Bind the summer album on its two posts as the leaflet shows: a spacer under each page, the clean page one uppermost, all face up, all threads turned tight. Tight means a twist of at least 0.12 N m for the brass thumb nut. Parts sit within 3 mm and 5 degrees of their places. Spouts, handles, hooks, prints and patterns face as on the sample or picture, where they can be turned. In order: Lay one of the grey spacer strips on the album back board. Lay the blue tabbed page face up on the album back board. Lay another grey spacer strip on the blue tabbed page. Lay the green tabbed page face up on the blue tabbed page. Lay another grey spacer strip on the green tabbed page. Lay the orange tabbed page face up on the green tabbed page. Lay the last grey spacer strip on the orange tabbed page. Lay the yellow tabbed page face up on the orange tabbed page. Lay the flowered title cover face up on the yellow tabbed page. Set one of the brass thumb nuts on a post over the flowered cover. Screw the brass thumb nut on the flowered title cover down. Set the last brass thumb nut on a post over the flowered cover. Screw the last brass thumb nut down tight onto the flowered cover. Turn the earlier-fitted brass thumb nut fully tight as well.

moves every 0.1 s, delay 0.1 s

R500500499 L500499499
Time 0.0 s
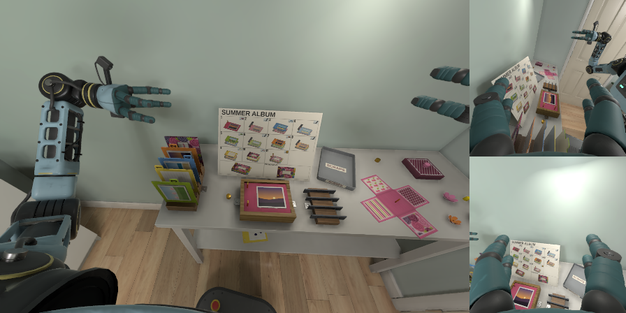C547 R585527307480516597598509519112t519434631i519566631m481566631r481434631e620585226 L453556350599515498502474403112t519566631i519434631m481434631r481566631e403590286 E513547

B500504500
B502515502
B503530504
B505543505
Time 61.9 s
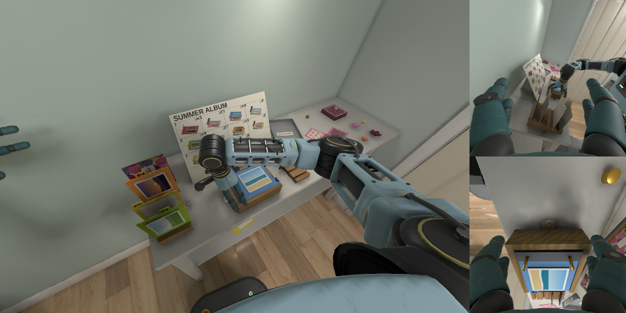C548 R499628326518598509453500588112t519430629i519570629m481571628r481430629e566575317 L395556304584515552554474420112t519566631i519434631m481434631r481566631e388589223 E480549

R499457496498500504500t500512502i500488502m500489502r500512502e504468509
R497452492497499507500t500513500i500489501m500489501r500511501e507465508
R496449489495499510500t500511500i500488500m500487500r500512500e511469505
R495447486494500513500t500512500i500488500m500487500r500512500
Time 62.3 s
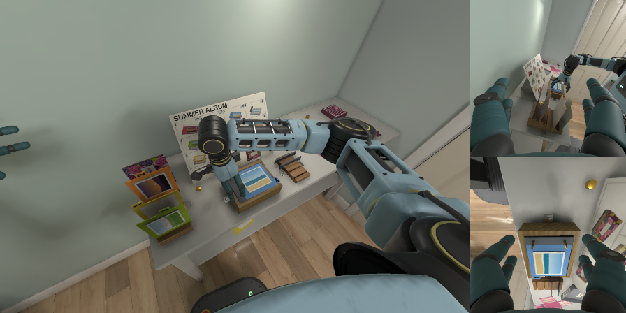C548 R498615324512599508453499588097t519445631i519558631m481558631r481442631e567567319 L395556304584515552554474420112t519566631i519434631m481434631r481566631e388589223 E480549

R493446485493500514500t500512500i500488500m500488500r500512500
R490449483493500515500t500512500i500488500m500488500r500512500
R486454481493499515500t500512500i500488500m500488500r500512500
R480462478492499515500t500512500i500488500m500488500r500512500
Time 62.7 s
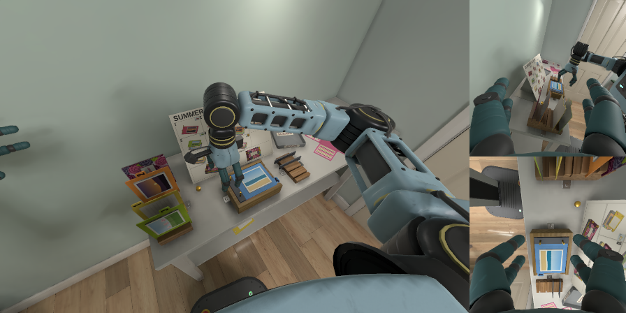C548 R493595318493600499453497588064t519462631i519542631m481542631r481458631e571559320 L395556304584515552554474420112t519566631i519434631m481434631r481566631e388589223 E480549

R475470476492499515500t500512500i500488500m500488500r500512500
R471480475493500515500t500512500i500488500m500488500r500512500
R469488476493500514500t500512500i500488500m500488500r500512500
R468496476494500513500t500511500i500488500m500488500r500512500
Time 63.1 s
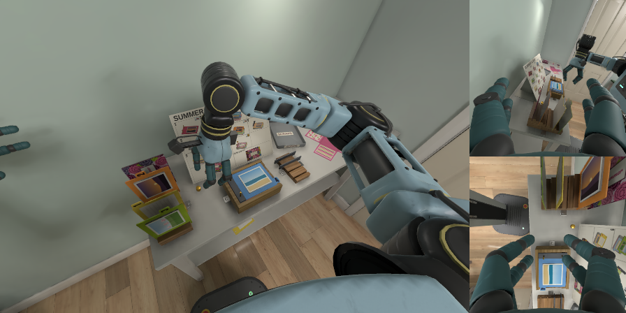C548 R483586310476597491453496588035t519477631i519528631m481528631r481472631e568559321 L395556304584515552554474420112t519566631i519434631m481434631r481566631e388589223 E480549

R468500478494499512500t500506500i500488500m500488500r500512500
R469504478495499512500t500504499i500494499m500495499r500505499
R469505479495500511500t500514495i500481493m500481493r500519493
R469506478496500511500t500504499i500494498m500495498r500506498
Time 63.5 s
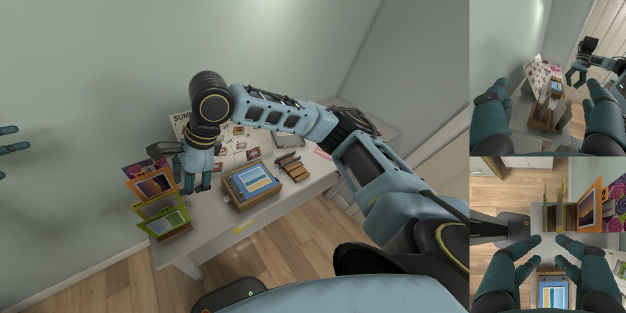C548 R473586303465592486453496588018t519484631i519518631m481518631r481482631e564562321 L395556304584515552554474420112t519566631i519434631m481434631r481566631e388589223 E480549

R469506479496500511500t500508497i500485495m500486495r500515495
R471506479496500510500t500493502i500506503m500506503r500494503
R474505482496500509500t500493502
R483504488
